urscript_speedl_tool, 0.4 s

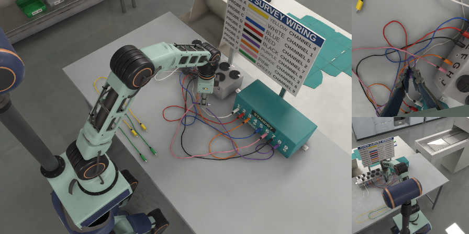R 98 1060 765, 0 100 0, 11 0 99, 10. Base. Camera 1134, -2 84 55, 100 2 0

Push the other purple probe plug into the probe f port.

speedl(in_tool([0.112, 0.206, 0.002, 0.00, 0.00, -1.47]), a=5)
rq_move(254)
set_base([0.000, 0.000, 0.000])
